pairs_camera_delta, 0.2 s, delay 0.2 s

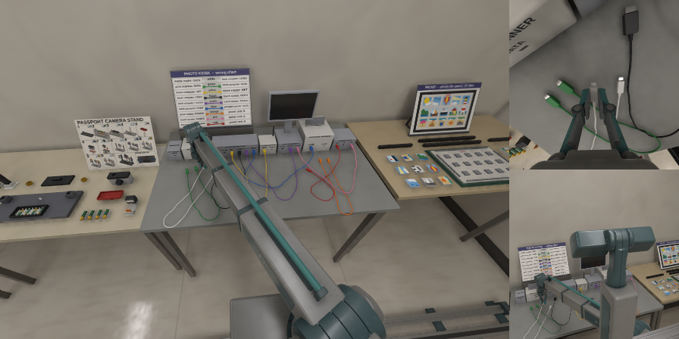R -270 -21 1052, 1 65 76, 94 26 -24, 12. Base. Camera 1659, 0 -68 -73

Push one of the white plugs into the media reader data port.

position x=-91 y=-29 z=+16 rotation rx=-0.3 ry=-9.2 rz=-9.9 grip=-12 | base forward=+0 left=+0 turn_left=+0.0
